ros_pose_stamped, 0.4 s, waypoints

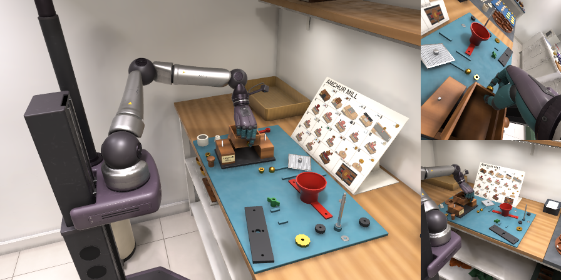R 514 100 119, -2 2 -100, -7 -100 -2, 9, tips 15 30 124, 15 64 125, 7 45 63, -10 43 56, -22 42 51. Base. Camera 113 -861 748, 22 83 -51, 96 -28 -5
pose: {position: {x: 0.5138, y: 0.1001, z: 0.1190}, orientation: {x: -0.999, y: 0.035, z: 0.009, w: 0.010}}
gripper: {position: 0.0094}
thumb: {thumb_x: 0.0152, thumb_y: 0.0302, thumb_z: 0.1243}
index: {index_x: 0.0151, index_y: 0.0644, index_z: 0.1250}
middle: {middle_x: 0.0066, middle_y: 0.0447, middle_z: 0.0631}
ring: {ring_x: -0.0100, ring_y: 0.0426, ring_z: 0.0561}
little: {little_x: -0.0217, little_y: 0.0416, little_z: 0.0509}
base: {forward: 0.0000, left: 0.0000, turn_left: 0.000}

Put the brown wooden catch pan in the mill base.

pose: {position: {x: 0.5134, y: 0.1000, z: 0.1111}, orientation: {x: -0.999, y: 0.040, z: 0.008, w: -0.012}}
gripper: {position: 0.0000}
thumb: {thumb_x: 0.0163, thumb_y: 0.0486, thumb_z: 0.1182}
index: {index_x: 0.0181, index_y: 0.0448, index_z: 0.1183}
middle: {middle_x: 0.0066, middle_y: 0.0448, middle_z: 0.0631}
ring: {ring_x: -0.0105, ring_y: 0.0422, ring_z: 0.0565}
little: {little_x: -0.0210, little_y: 0.0408, little_z: 0.0516}
base: {forward: 0.0000, left: 0.0001, turn_left: 0.000}
